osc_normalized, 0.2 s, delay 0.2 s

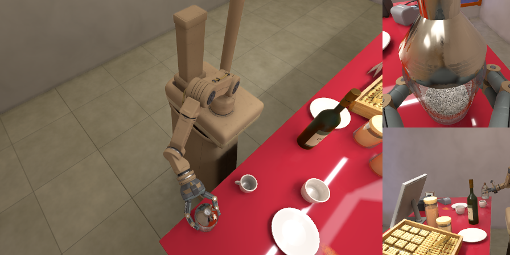R 354 -387 88, 91 -21 -34, -23 -97 -1, 63, tips 0 -40 122, 10 37 123, -10 37 123. Camera 396 -485 768, -40 36 -84, 67 75 0

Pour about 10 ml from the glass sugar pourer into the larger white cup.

[0.064, 0.158, 0.122, 0.216, -0.046, 0.040, 0.09, 0.000, 0.000, 0.000, 0.000, 0.000, 0.000, 0.000, 0.000, 0.000]
